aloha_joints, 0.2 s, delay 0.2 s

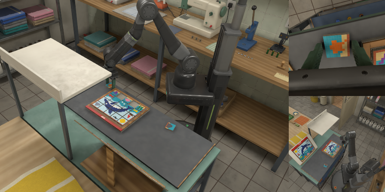R joints -12 47 92 0 40 -31, 542 35 30, 0 0 -100, -68 73 0, 56. Torso joints 452. Base. Camera 359 1421 1081, -2 -77 -63, -100 -2 6
[-0.209, 0.826, 1.610, -0.005, 0.706, -0.534, 0.51, 0.452, 0.000, 0.000, 0.000]

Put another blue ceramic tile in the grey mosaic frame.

[-0.210, 0.825, 1.608, -0.006, 0.710, -0.534, 0.34, 0.452, 0.000, 0.000, 0.000]
